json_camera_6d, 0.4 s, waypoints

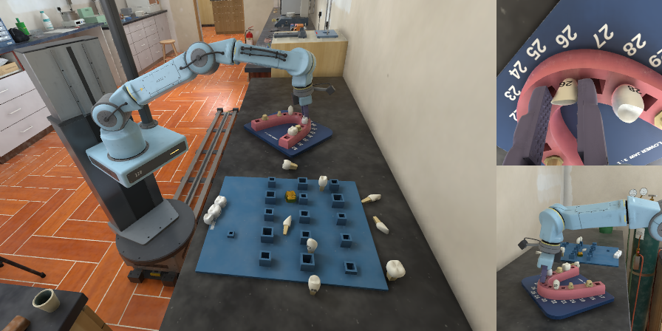R 217 -188 931, 24 76 61, 7 61 -79, 23. Camera 491, -6 -79 -61
{"arm": {"position": [0.217, -0.188, 0.931], "rotation": [0.970, -0.226, -0.095, 0.065, 0.610, -0.789], "gripper": 0.023}}

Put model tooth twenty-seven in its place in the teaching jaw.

{"arm": {"position": [0.216, -0.195, 0.922], "rotation": [0.970, -0.225, -0.095, 0.065, 0.610, -0.789], "gripper": 0.023}}
